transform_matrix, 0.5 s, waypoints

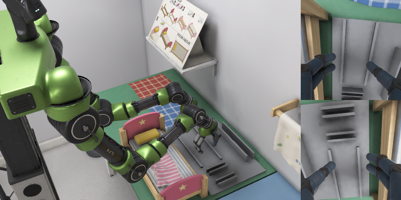R 636 -77 135, -1 0 -100, -100 -2 1, 59, tips 0 -39 145, 12 38 147, -12 37 147. L 635 96 136, -1 0 -100, 100 1 -1, 60, tips 0 39 145, 12 -38 147, -12 -38 147. Base. Camera 29 -1041 1292, 27 74 -61, 91 -40 -8
right matrix: 0.019 -1.000 -0.005 0.636 -1.000 -0.019 0.000 -0.077 0.000 0.005 -1.000 0.135; gripper: 0.059; thumb: 0.000 -0.039 0.145; index: 0.012 0.038 0.147; middle: -0.012 0.037 0.147
left matrix: -0.014 1.000 -0.006 0.635 1.000 0.014 0.004 0.096 0.004 -0.006 -1.000 0.136; gripper: 0.060; thumb: 0.000 0.039 0.145; index: 0.012 -0.038 0.147; middle: -0.012 -0.038 0.147
base: 0.000 0.000 0.000

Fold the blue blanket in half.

right matrix: 0.011 -1.000 -0.006 0.636 -1.000 -0.011 0.004 -0.076 -0.004 0.006 -1.000 0.135; gripper: 0.060; middle: -0.012 0.038 0.147
left matrix: -0.014 1.000 -0.002 0.635 1.000 0.014 0.003 0.097 0.003 -0.002 -1.000 0.136
base: -0.001 0.130 0.001
